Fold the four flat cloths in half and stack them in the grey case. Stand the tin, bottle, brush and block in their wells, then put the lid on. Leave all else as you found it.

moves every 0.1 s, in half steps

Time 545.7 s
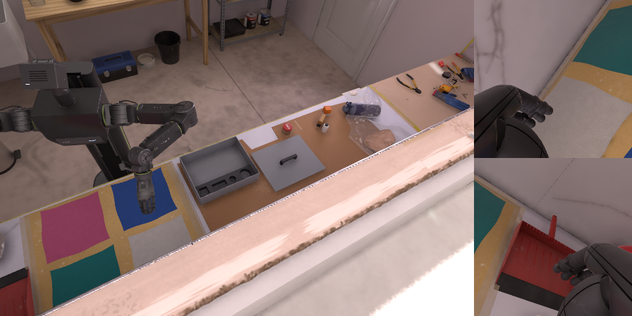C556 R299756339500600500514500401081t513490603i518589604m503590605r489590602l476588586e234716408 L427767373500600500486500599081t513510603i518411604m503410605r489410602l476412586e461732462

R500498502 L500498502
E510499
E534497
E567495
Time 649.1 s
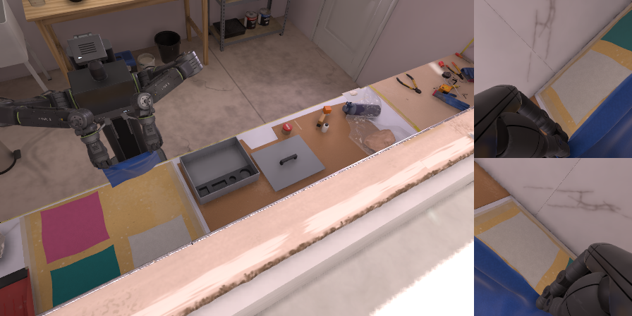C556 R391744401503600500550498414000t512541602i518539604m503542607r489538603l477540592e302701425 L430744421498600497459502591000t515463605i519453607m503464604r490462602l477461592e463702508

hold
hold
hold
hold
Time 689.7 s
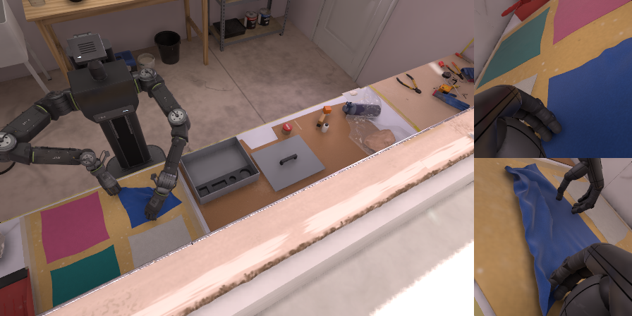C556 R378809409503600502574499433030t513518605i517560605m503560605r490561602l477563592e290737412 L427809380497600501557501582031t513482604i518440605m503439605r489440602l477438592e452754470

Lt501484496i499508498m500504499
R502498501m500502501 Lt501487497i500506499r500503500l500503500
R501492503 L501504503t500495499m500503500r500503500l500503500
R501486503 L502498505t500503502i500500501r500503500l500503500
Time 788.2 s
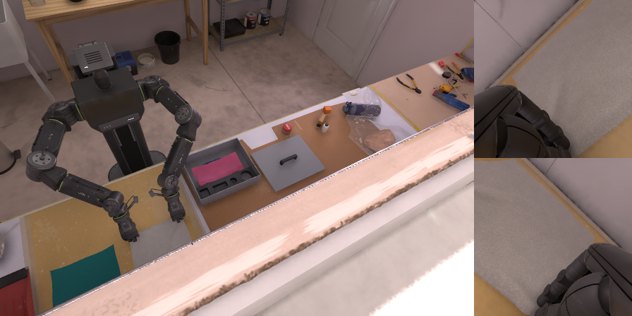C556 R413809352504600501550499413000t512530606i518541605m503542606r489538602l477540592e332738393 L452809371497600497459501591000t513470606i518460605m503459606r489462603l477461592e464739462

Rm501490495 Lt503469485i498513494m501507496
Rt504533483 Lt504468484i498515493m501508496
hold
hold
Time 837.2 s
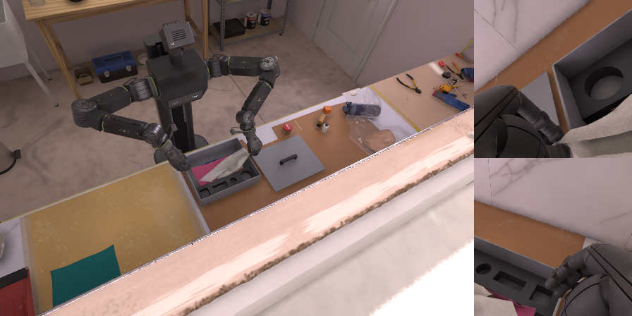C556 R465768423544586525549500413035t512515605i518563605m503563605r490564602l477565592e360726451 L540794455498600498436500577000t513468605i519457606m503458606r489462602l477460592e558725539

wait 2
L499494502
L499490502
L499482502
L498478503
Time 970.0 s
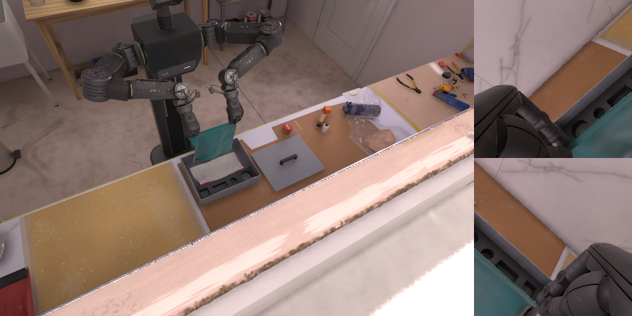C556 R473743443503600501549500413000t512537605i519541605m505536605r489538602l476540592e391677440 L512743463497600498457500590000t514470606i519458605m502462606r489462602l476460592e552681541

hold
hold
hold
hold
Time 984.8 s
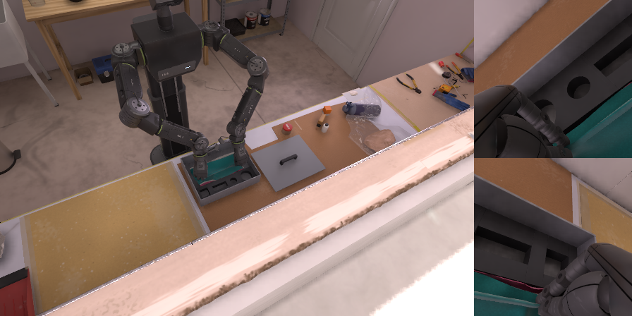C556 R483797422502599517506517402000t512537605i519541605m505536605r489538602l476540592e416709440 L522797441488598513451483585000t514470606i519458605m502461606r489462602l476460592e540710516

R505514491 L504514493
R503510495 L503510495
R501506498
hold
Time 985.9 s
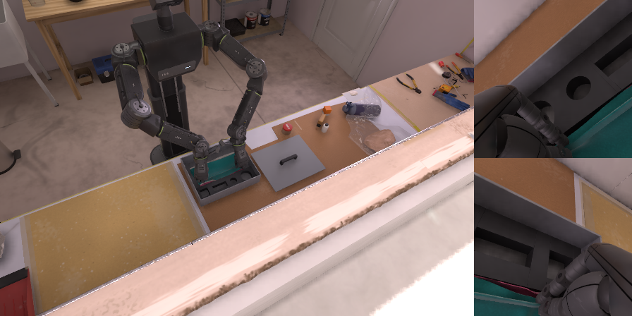C556 R484799420503598517505517402000t512536605i519543606m504539604r489543603l475545592e417711440 L523799440489598513451483585000t514469605i518457606m503458606r489457602l476456592e539712515

Rt501484499i499515500m499519501r500515500l500518500 Lt499509499i499485500m500484500r500485500l500485500
Rt501483499i499516499l502511499 L498498503t499511500i499485500m501487500r501491499
R498498503t500491500i499509499m500509500r500506499 Li500492500r501492500l501495499
R497498505t500497500i499502499 L497498505i500498500l501496499
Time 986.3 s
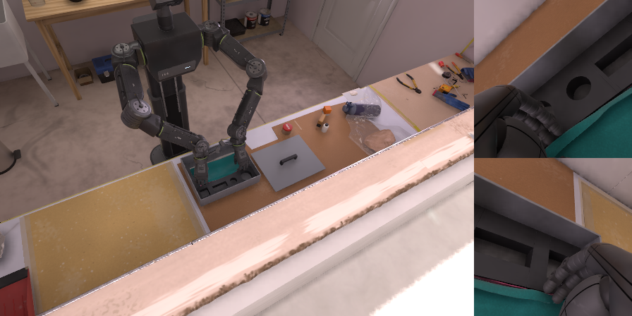C556 R484799420503598517505517402024t513520604i518559605m503556605r489556602l477559592e417711440 L523799440489598513451483585024t513478605i517442606m503443606r489445602l476443592e539712515

Ri500499500 L497498505t500501500
R498496503t500501500 L497496505
hold
R498494503 L499494502
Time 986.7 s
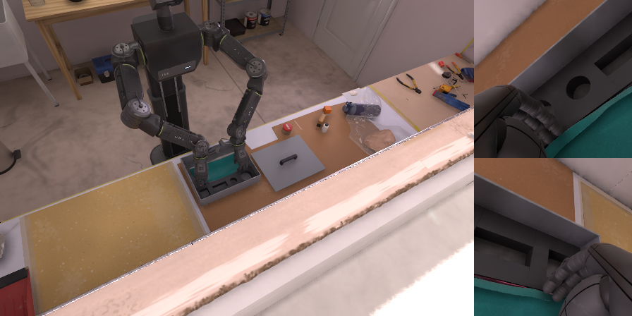C556 R484799420503598517505517402025t513521604i518558605m504558605r489558602l477560592e416711440 L523799440489598513451483585025t513479605i518442606m503442606r490442602l477440591e539711515

R498492503 L499492502
R499490502 L499490502
R500486500 L499486502
R500484500 L500484500
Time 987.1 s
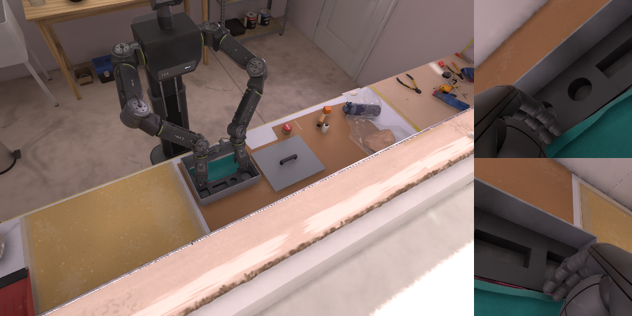C556 R484797420503598517505517402024t513521604i518558605m504558605r489558602l477560592e416710440 L523798440489598513451483585025t513479605i518442606m503442606r490442602l477440591e539711515

R500482500 L500482500
R500484500 L501482498
R501484498 L500484500
L500490500
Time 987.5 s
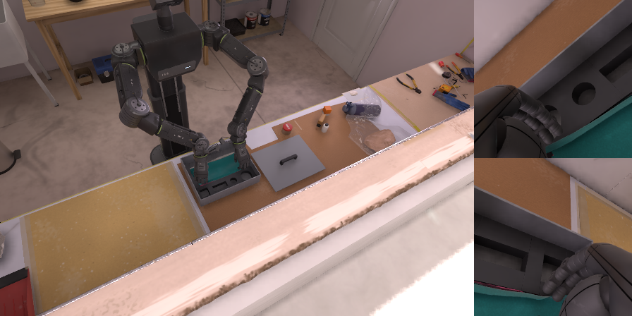C556 R484795420503598517505517402024t513521604i518558605m504558605r489558602l477560592e416708440 L523795440489598513451483585025t513479605i518442606m503442606r490442602l477440591e540709516

L499494502
hold
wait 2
R498492503497496501500t500499500i500501500m500501500r500502500l500501500 L499492502t500501500i500499500m500499500r500499500l500499500
R498482503496494500500t500497500i500503500m500503500r500504500l500503500 L499484502498500499500r500498500l500498500
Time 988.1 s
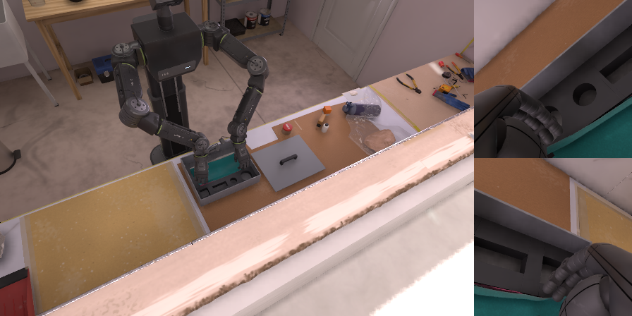C556 R484794420503598517506517402025t513521604i518558605m504558605r489558602l477560592e416708440 L523794439489598513451483585026t513480605i518442606m503442606r490442602l477440591e540709516

R498470503493488500500t500496500i500504500m500503500l500504500 L498472503495502497500t500503500i500497500m500497500r500497500l500497500
R496460502491486499500e491470495 L497464505493502496500t500502500i500499500m500499500r500499500l500498500e508476507
R495452504489482498500t500495500i500505500m500505500r500505500l500505500 L499454506490504497500t500505500i500495500m500495500r500495500l500495500e513472513
R492450505489478498500t500498500i500502500m500503500r500503500l500502500 L500452507489506496500t500501500i500499500m500499500r500499500l500499500e516472517
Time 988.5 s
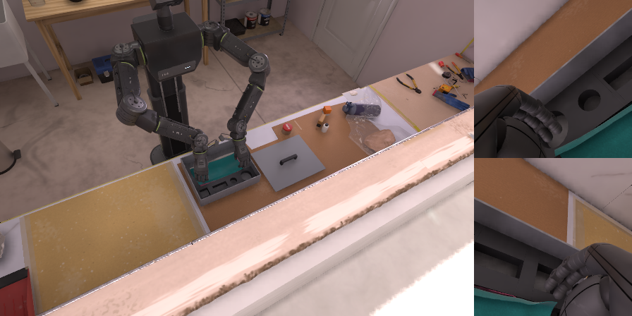C556 R484788420502599513513512402033t513516604i518563605m504562605r489563602l477565592e414703439 L523789440490599510451487586031t513482605i518439606m503439606r490438602l477436591e541705517

R491454504491476499500t500495500i500505500m500505500r500505500l500505500 L501454510491506495500t500506500i500494500m500494500r500494500l500494500e516470517
R488460504491476499500t500498500i500502500m500502500r500502500l500502500 L502460513493506496500t500501500i500499500m500499500r500499500l500499500
R481466507493478500500t500495500i500505500m500505500r500505500l500505500 L502466515495506497500t500506500i500494500m500494500r500494500l500495500
R476470509493478500500t500498500i500502500m500502500r500502500l500502500 L504470521495508497500t500501500i500499500m500499500r500499500l500499500
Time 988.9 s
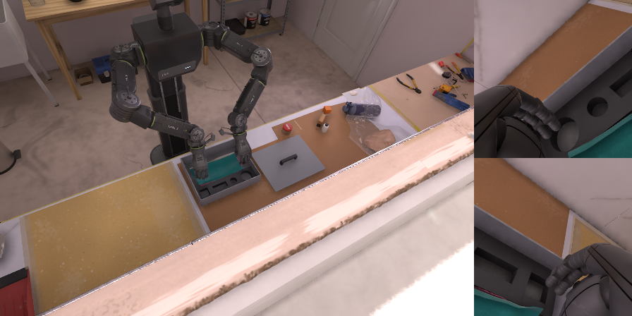C556 R482782420501600507526507404042t513512604i518567605m504567605r489567602l477569592e409698438 L524782441493600505454492589040t513486605i518435606m503434606r490434602l477432592e544701521

R468474514493478500500t500495500i500504500m500504500r500504500l500504500 L509472528496508495500t500506500i500494500m500495500r500494500l501497500
R463474515496478500500t500498500i500502500m500502500r500502500l500501500 L510472534496508495500t500502500i500499500m500499500r500499500l500499500
R455476520496480500500t500495500i500504500m500505500r500504500l500504500 L513474541496508495500t500506500i500495500m500495500r500495500l500496501
R450476521496480500500t500498500i500502500m500502500r500502500l500502500 L514476546495508497500t500502500i500498500m500498500r500498500l500497500
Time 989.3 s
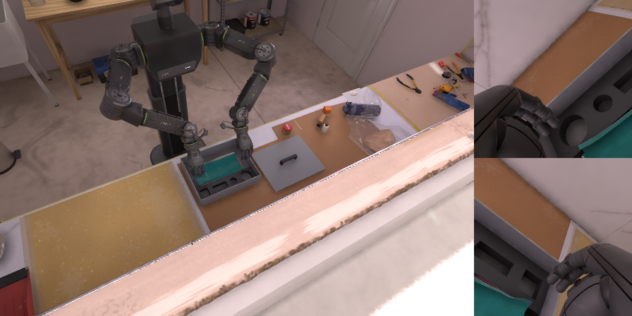C556 R477777422501600504538503407050t513508604i518571605m503571605r489571602l476573592e401695437 L525778446496600503458496591048t512491605i518430606m503431606r490430602l477428592e548698526

R444480522496480500500t500495500i500504500m500504500r500504500l501502500 L517478553497510498500t500505500i500495500m500494500r500495500l500497500
R439482524497480501500t500498500m500502500l501501500e424500498 L520480556497510498500m500497500l500497499
R432484527497482501500t500495500i499504500m500504500r500504500l500504499 L521482562499510497500t500505499i500495499m500495499r500495500l500494498
R426486530497482501500t500498500l500503499 L524486566499510497500
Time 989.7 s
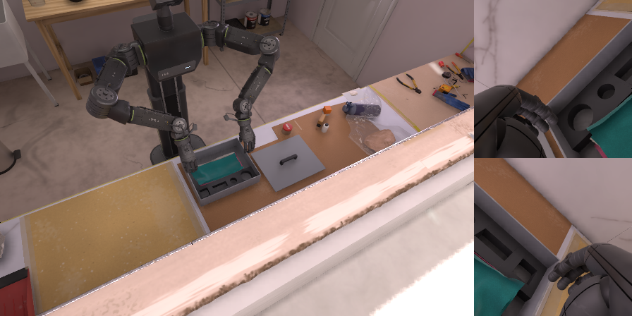C556 R467774425500600501548501412058t513504604i518575606m503575605r489575602l477576591e389693437 L529775454498600501463498593058t512496605i518425606m503425606r490425602l477424591e553696536

R422488532497484501500t500496500i500504500m500504500r501504500l500504499e409516511 L526488569499510497500t500504500i500496500m500496500r500496500l500496499
R422490532497484501500e402526516 L527490572499510497500i500498500m500498500r500498500l500498499
R426494530499488502500t500496500i500503500m500503500r500503500l500503499e407526519 L524492568498510499500t500503500i500497500m500497500r500497500l500497499
R432496527499490502500i500502500m500503500r500502500l500503499e422516521 L521494562500508500500t500502500e517508569
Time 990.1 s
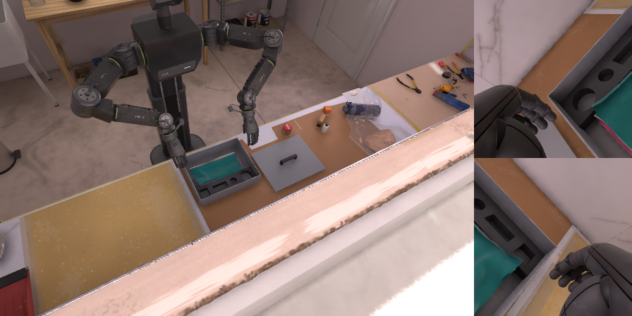C556 R456773430500600500555500416065t513501604i518579606m503578605r490579602l477578590e373696439 L533773464499600500468500595066t512500604i518422605m503422605r489421602l477422591e557695549

R444498522500492500500r500502500 L517498550500506500500m500498500e513512559
R459498517500494500500 L514498539501504498500
R475500511 L509500524
R487500506
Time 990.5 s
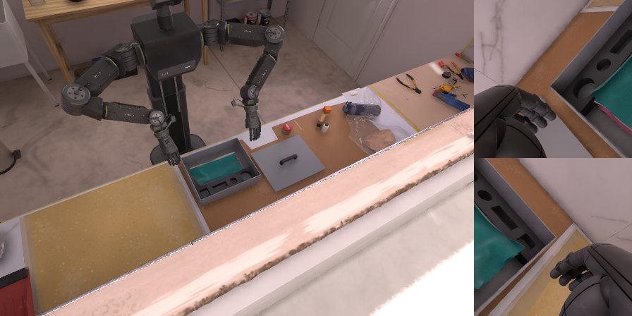C556 R447773433500600499559499419070t512498604i518580606m503581605r490581602l477581589e364698442 L536773472500600500471500596070t512501604i518420605m503420605r489419602l477419589e559696557

hold
hold
R499498502
hold
Ri500501500
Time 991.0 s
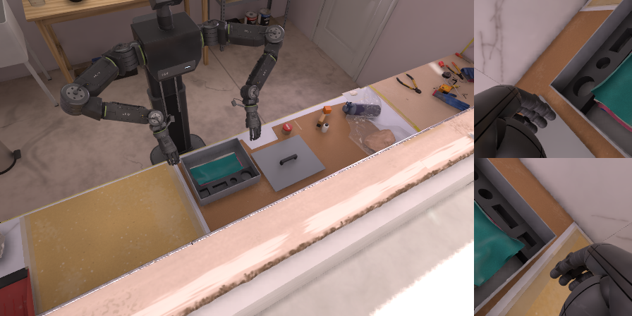C556 R446773433500600500559500419070t512498604i518580606m503581605r490581602l477581589e364698442 L536773473500600500471500596070t512501604i518420605m503420605r489419602l477419589e559696557

Rt500498500i501503500m500501500r500494500l500499500
Rt500495500i501506500m501504501r500472493l501484503
Rt500493499i502507499m502507500r501456474l505460494
Rt500494499m502507500r502464460l506455472
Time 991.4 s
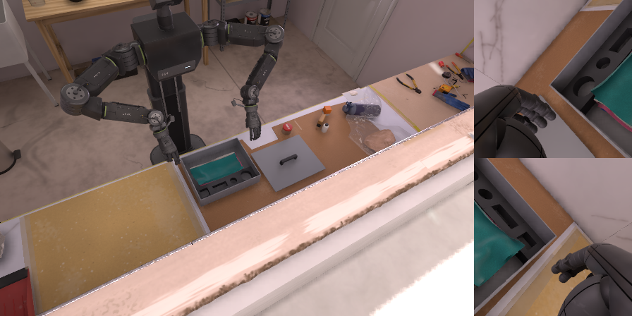C556 R446773433500600500559500419080t512493604i519587605m504585606r490551593l479560592e364697442 L536773473500600500471500596070t512501604i518420605m503420605r489419602l477419589e559696557

Ri501502499r501483464l503472459
Rl501492471
Rl499502489
Rl501500498
Rr501500499l501500498 Lt500501500i500499500
Lt500503500i500497500m501498500r500506500l500501500
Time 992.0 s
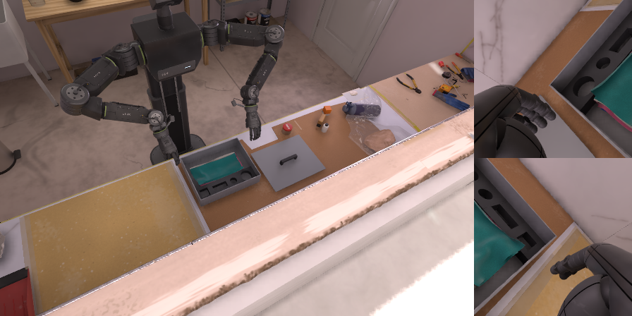C556 R446773433500600500559500419081t512490603i520585605m505589605r491534557l482532552e364697442 L536773473500600500471500596070t512502604i518420605m503420605r489419602l477419589e559696557

Rr500500499 Lt501505500i501494500m501495501r500526494l501517503
Lt501507499i502493499m502493500r501542475l505540494
Lt500506499i502495499m501493500r502536460l506545472
Rl500501499 Lr502518463l503527461
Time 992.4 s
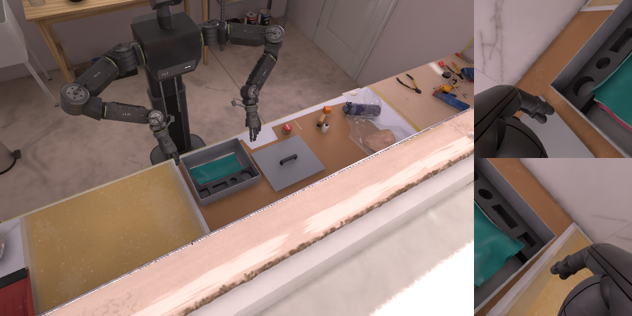C556 R446773433500600500559500419081t512490603i520585605m505589605r492534556l483532551e364697442 L536773473500600500471500596081t513508604i519412605m505414606r490457586l481451588e559696557

Lr501505482l501507472
Lr500501496l499499487
Lr500500498l500500495
Lr500499496l500500497 B500502500
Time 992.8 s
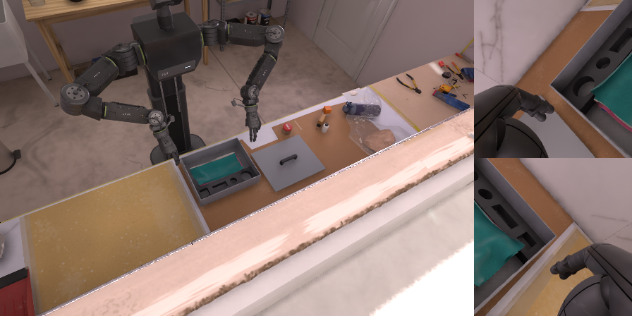C556 R446773433500600500559500419081t512490603i520585605m505589605r491534556l482533550e364697442 L536773473500600500471500596081t512511603i520411604m505411606r491467559l482467552e559696557

Lr500500498 B500506500
Lr500500498 B500513499
B501520499
L506500506499502502500 B501526499
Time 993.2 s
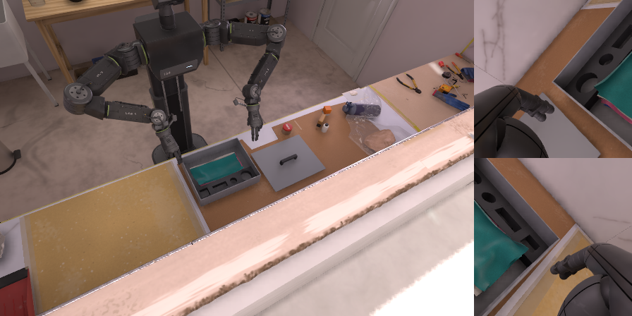C556 R450773436500600500559500419081t512490603i520585605m505589605r491534556l482533550e368697444 L540772475501600500472500596081t512511603i520411604m505410606r492466556l482467550e564696560

L506500506 B501533499
B501539499
B501544498
B501549498
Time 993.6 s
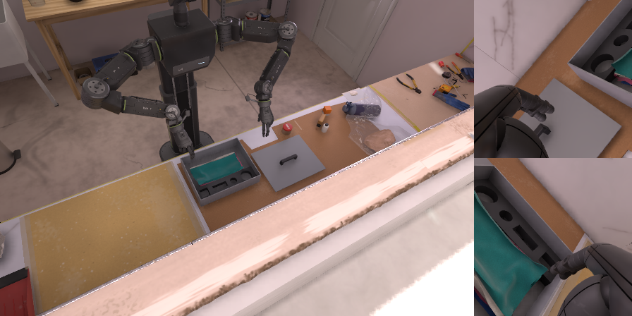C556 R464773444500600500558500419081t512490603i520585605m505589605r491534556l482533550e382697453 L554773483500600500473500596081t512511603i520411604m505410606r492466555l482467550e578696568

B501554498
B501558498
B502561498
B502564498
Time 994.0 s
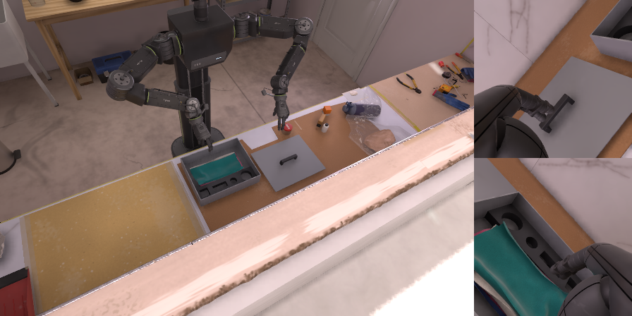C556 R485773456500600500558500418081t512490603i520585605m505589605r491534556l482533550e403697466 L576772494500600500473500596081t512511603i520411604m505410606r492466555l482467550e600696579

B502566498
B501567497
B501567497
B502568498
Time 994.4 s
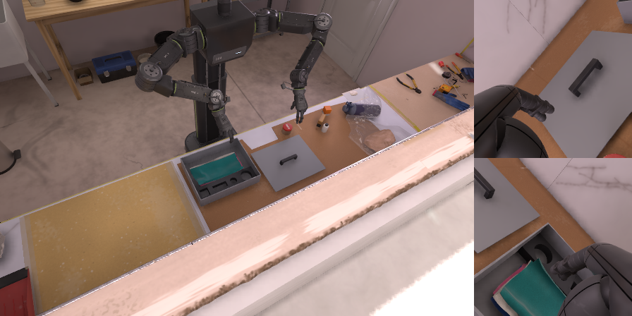C556 R510773470500600500557500418081t512490603i520585605m505589605r491534556l482533550e428697480 L601773508500600500474500597081t512511603i520411604m505410606r492466555l482467550e626696592

B502567498
B502565497
B502563498
B501561498
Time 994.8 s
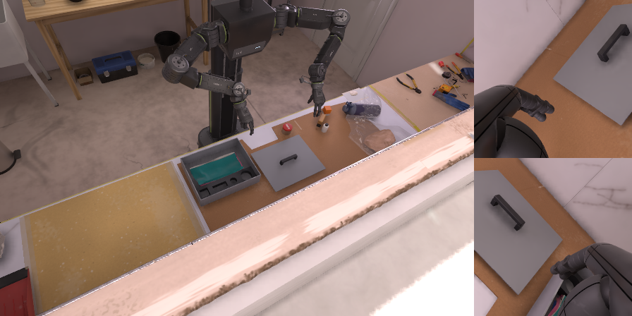C556 R532772482500600499557500418081t512490603i520585605m505589605r491534556l482533550e453697494 L623773519500600500475500597081t512511603i520411604m505410606r492466555l482467550e651696605

B501557498
B501553498
B501548498
B501543498
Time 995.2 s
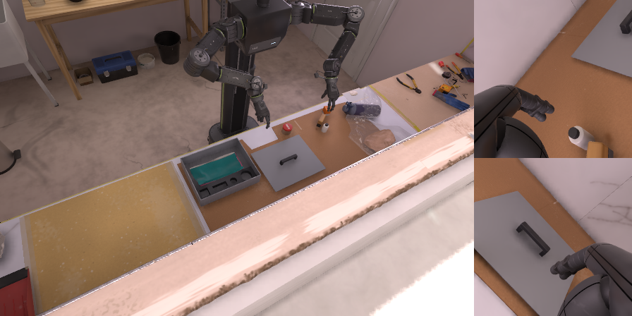C556 R555772495500600499556500417081t512490603i520585605m506589605r491534556l482533550e472697506 L646773532499600500475500597081t512511603i520411604m505410606r492466555l482467550e672696615

B502537499
B501532499
B500525499
B500518499
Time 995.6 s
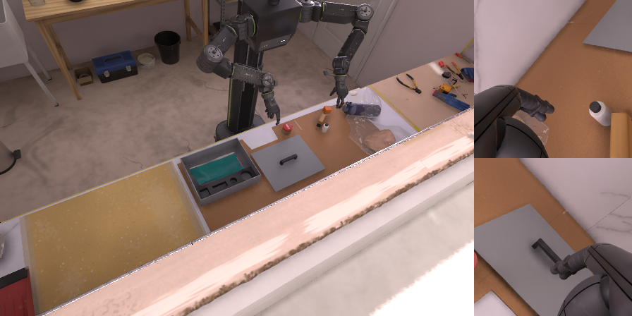C556 R568773501500600500556500417081t512490603i520585605m506589605r491534556l482533550e485698513 L659773538499600500476500597081t512511603i520411604m505410606r492466555l482467550e684696621

B501512500
hold
hold
hold
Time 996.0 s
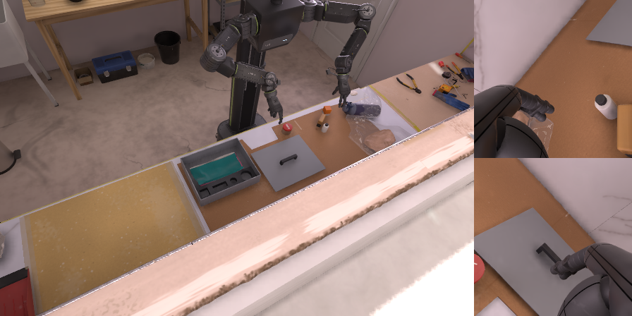C556 R570773503500600499556500417081t512490603i520585605m506589605r491534556l482533550e487698514 L661773539500600500476500597081t512511603i520411604m505410606r492466555l482467550e687696623

hold
hold
hold
hold
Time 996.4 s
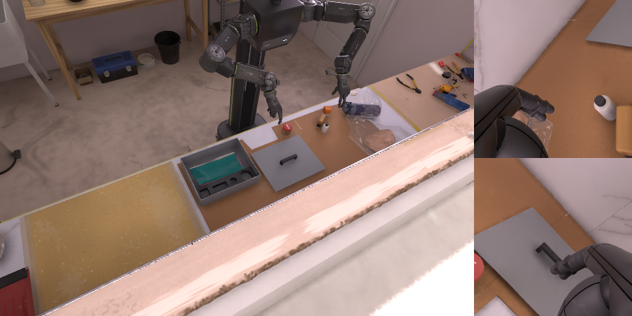C556 R570772503500600500556500417081t512490603i520585605m506589605r491534556l482533550e487697514 L661773539500600500476500597081t512511603i520411604m505410606r492466555l482467550e687696623

hold
hold
R505498503500496500500 L497500496500504500500t500499500i500501500m500501499
R513498505500490500500 L494500490500510500500t500498501i500502501m500502500
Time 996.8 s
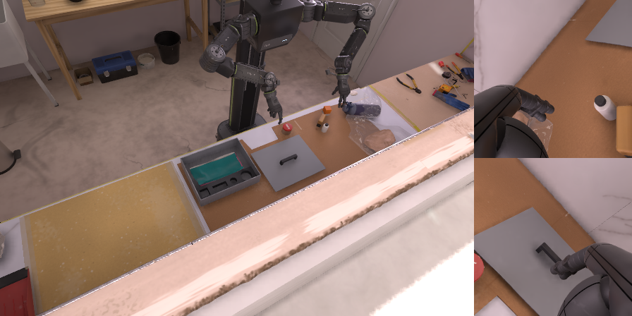C556 R570773503500600500556500417081t512490603i520585605m506589605r491534556l482533550e488697514 L661773539500600500476500597081t512510603i520411604m505411605r492466555l482467550e687696622

R523500508500480500500 L493500480500516500500t500493502i500504501m500504500
R531502510500474500500t500501500i500502499 L489502471500524500500t500497501i500503501
R537504511500468500500i500503499m500499500 L485502464498528499500
R542506512500464500500t500501501i500502500m500501500 L483504461498532499500t500499500i500502500m500502500e490498460
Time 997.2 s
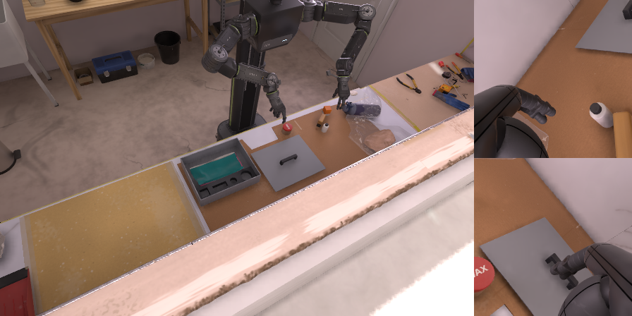C556 R574773504500600500565500424081t512491603i519585606m506589605r491534556l482533550e491697513 L660773535500600501486499599079t512506605i520415605m505414605r492466555l482467550e686695618

R543508513501462498500i500503499m500499500 L482506458498532499500t500497501e489506457
R543510513501462498500i500501500m500498500e526508489 L484510459500532500500t500491502i500503501m500504501r500500498l501499498e491512463
R541514513501462498500e528512490 L483512461500532500500t500498500i500502500m500503500r500500501l501500500
R538518514501464498500t500501500i500499500 L484514463500532500500t500498500r500500501
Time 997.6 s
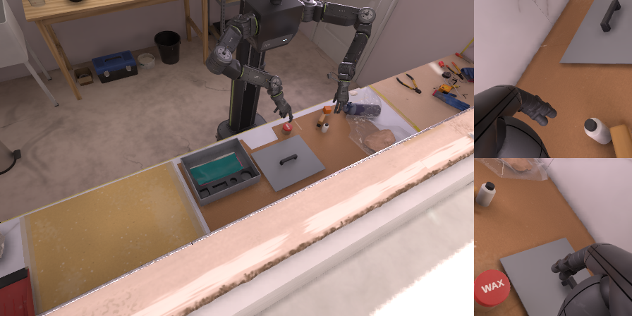C556 R582775506500600500581500441081t512491604i520587605m505587605r491534556l482533550e495698511 L657775527500600501506499600070t512500606i520418606m505418606r492466555l482467549e685696612

R536520513498464499500 L483516465497530501500t500504498i500499499l500500501e487512461
R534522512498466499500m500499500 L483518468497528501500t500500499i500503500m500504500e486518463
R533524511498468499500 L484520471497526501500t500498499i500504500e487522465
R530528512501468498500t500501501i501502500m500498500 L485522473498526499500t500496500i500504500m500505500
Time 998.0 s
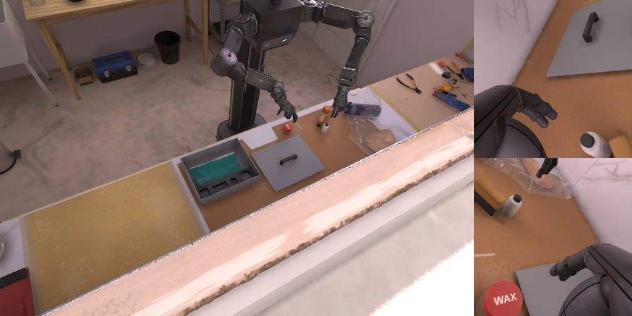C556 R587778507500600500590500457080t513492604i519583606m505587605r491534556l482533550e501698509 L655778522500600500521500598069t512502605i520420606m505421605r492466556l482467550e682698606

R528530511501470498500i501504499 L485526473498524499500t500495500i500503500
R524536511500470500500t500502501i500501500m500498500 L486534476500522500500t500497500i500499500m500501500
R520546509500474500500t500505501i500501500m500499500 L488542480500520500500t500492500i500503500m500503500r500500499l500500499
R518554508500478500500t500509502i500497501m500497500r500500498l500500498 L490548485500518500500t500497500r500500499l500501500
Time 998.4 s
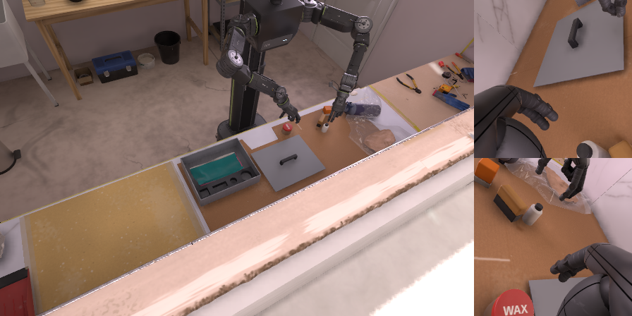C556 R593785509500600500597500475078t513494605i520586605m505585605r491534556l482533550e508699508 L652783517500600501536500593059t512495605i520423606m505425605r492466556l482467550e680703600

R512552507500484500500t500501500i500499500m500501500r500501500l500499500 L491546491498514499500r500499500l501500500
R508542507500488500500t500502500i500499500m500498500l501500500 L492538493t500498500i500500499m501502500r500500501l501500500
R504526505t500506501i500498501m500495500r500500498l500501499 L495522497498504499500t500501500i500502500m501501500
Rt500497499i500504499m500499500r500499500l500500501
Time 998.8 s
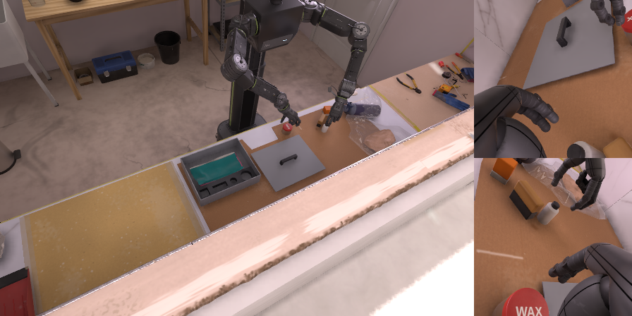C556 R594792509500600500598501482071t513499606i520581607m505583605r492534555l482533550e512703508 L651790515500600500541500591054t512493605i520426605m505427605r492466556l483467550e678709598

Rt500498500m500501500r500500501l500500501
Rt500494499m500503500
R498500503t500497499
hold
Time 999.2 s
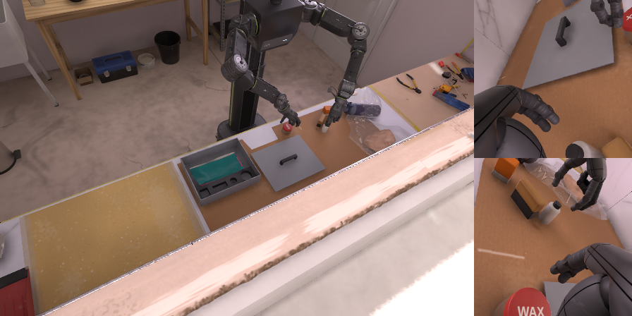C556 R595793509500600500599500483076t513496605i520585606m505583605r492534556l482533550e512704507 L651791515500600500542500591054t512494605i520428606m506428605r492466556l483467550e678709598

hold
R499506502i500498500 L496508503t500499500
R499512502t500505501i500499500m500498500r500500499l500500499 L497516501t500498500i500502500m500502500
R499522502t500501500m500499500r500499500l501500500 L497526501t500496500i500501500r500500499
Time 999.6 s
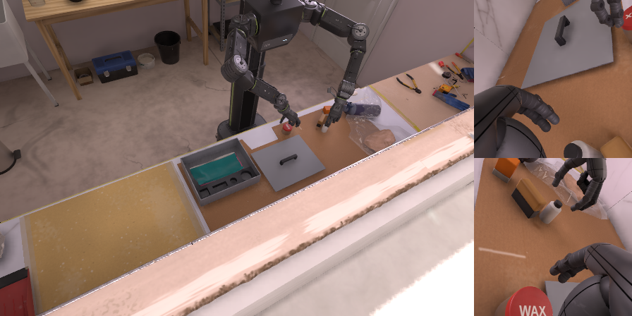C556 R594794510500600500599500483075t513496605i520584606m505583605r492534555l482533550e512705508 L651792515500600500542500591053t512493605i520428606m506428605r492466556l483467550e678710598

R499526502499500497500i500499500l501500500 L497532501t500498500i500501500
R498530503t500504500i500498500m500498500r500500499l500500499 L496538503t500498500i500501500m500502500
R498530503t500501500i500499500r500501500l499500500 L498538503t500493500i500504500m500504500r500500499l500500499
R498528503t500501500m500499500 L498536503500502500500t500499500i500499500m500501500r500500501l499500500
